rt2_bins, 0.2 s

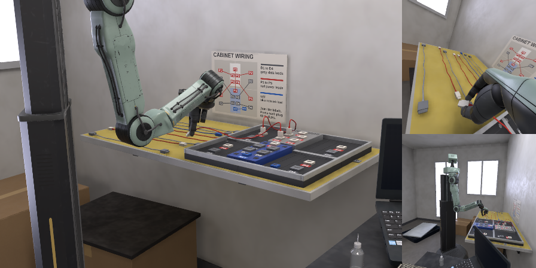R 358 360 81, -19 14 -97, 8 99 13, 5, tips 20 38 149, 21 71 150, 8 54 76, -14 51 67. Base. Camera 111 -1481 531, 15 96 -24, 99 -16 -2

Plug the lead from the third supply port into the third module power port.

0 139 121 132 132 104 142 255 129 127 128 128 128 128 128 128 128 128 128 128 128 128 128
